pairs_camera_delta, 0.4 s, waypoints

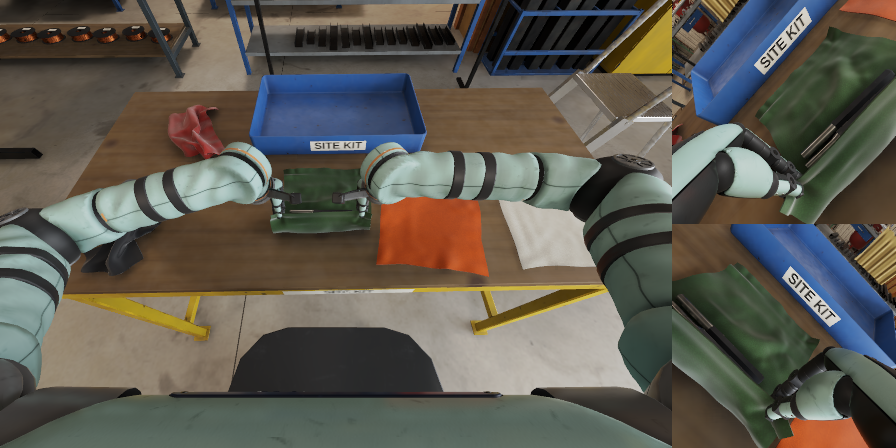R 59 -27 583, -5 68 73, -2 -73 68, 0, tips 13 37 105, 18 44 106, 4 41 106. L -128 -26 582, 2 68 73, 1 73 -68, 0, tips 13 -35 106, 19 -43 106, 3 -38 105. Base. Head 0 55. Camera 555, 0 -52 -86

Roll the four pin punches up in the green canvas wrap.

R: position x=+1 y=+24 z=-18 rotation rx=-10.2 ry=-0.4 rz=-0.7 thumb thumb_x=+4 thumb_y=+36 thumb_z=-19 index index_x=-2 index_y=-22 index_z=-12 middle middle_x=+1 middle_y=-12 middle_z=-8 | L: position x=-2 y=+25 z=-18 rotation rx=-9.8 ry=+0.3 rz=+0.3 thumb thumb_x=+4 thumb_y=-35 thumb_z=-18 index index_x=-4 index_y=+23 index_z=-12 middle middle_x=+2 middle_y=+11 middle_z=-7 | base forward=+0 left=+0 turn_left=+0.0
